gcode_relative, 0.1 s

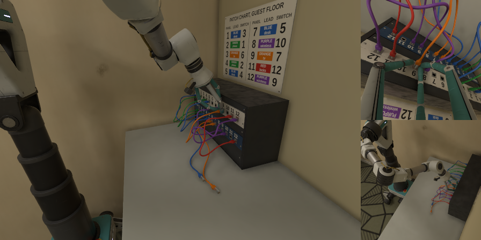R 712 -80 1015, 51 13 -85, -5 99 12, 14, tips 0 -28 199, 6 3 200, -5 2 200. Base. Camera 395 -685 1262, 22 89 -40, 96 -27 -6

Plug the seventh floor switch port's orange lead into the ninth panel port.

G91 G1 X-5.9 Y-1.5 Z-0.8 A-2.0 B1.5 C1.6 S0.0
M100 (thumb) 0.0 1.6 0.3
